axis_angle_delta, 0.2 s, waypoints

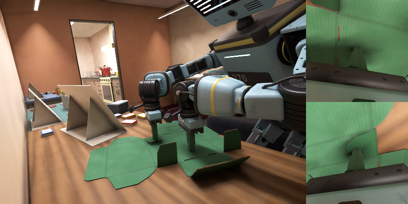R 576 26 23, 0 0 -100, 1 -100 0, 0. L 473 162 15, 0 1 -100, 1 -100 -1, 0. Base. Camera 695 712 321, -18 -96 -21, -97 20 -11

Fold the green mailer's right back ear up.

right position: 0.1 0.1 -0.8; rotation: 0.92 -0.34 0.19 0.2
left position: -0.1 0.0 -0.9; rotation: -0.12 0.92 -0.37 0.3; gripper: 0.0
base: 0.0 0.0 0.0
